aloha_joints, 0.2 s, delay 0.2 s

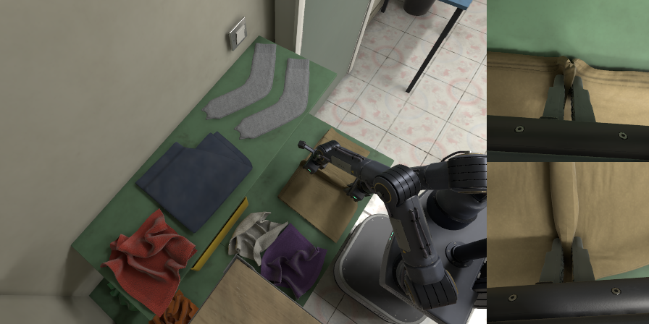R joints -66 56 -40 122 33 7 5, 400 -24 801, 35 0 -94, 0 -100 0, 9. L joints -39 66 -25 76 -4 34 30, 590 -27 803, 30 -1 -95, -1 -100 1, 7. Torso joints 470. Base. Camera 406 490 2070, 30 -27 -91, -81 -58 -10
[-0.687, 1.155, -0.442, 1.322, -0.074, 0.587, 0.522, 0.06, -1.147, 0.976, -0.699, 2.131, 0.576, 0.126, 0.090, 0.08, 0.470, 0.000, 0.000, 0.000]

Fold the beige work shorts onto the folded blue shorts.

[-0.693, 1.140, -0.445, 1.327, -0.075, 0.602, 0.524, 0.04, -1.177, 0.957, -0.729, 2.137, 0.569, 0.155, 0.096, 0.05, 0.470, 0.000, 0.000, 0.000]
